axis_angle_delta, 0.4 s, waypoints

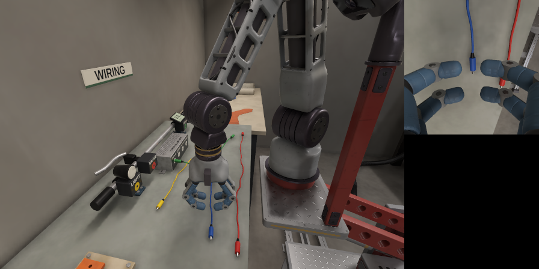R 531 253 90, -1 -1 -100, -99 -14 1, 20, tips 18 -18 131, 18 18 131, -18 18 131, -18 -18 131. Base. Camera 452 629 469, 22 -88 -42, -97 -22 -3

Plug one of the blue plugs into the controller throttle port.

position: 0.0 -0.2 -0.8; rotation: 0.67 0.30 -0.67 0.2; gripper: 2.1; thumb: 0.0 -0.1 0.0; index: 0.0 0.0 0.0; middle: 0.0 0.1 0.0; ring: 0.0 -0.2 0.0
base: 0.0 0.0 0.0
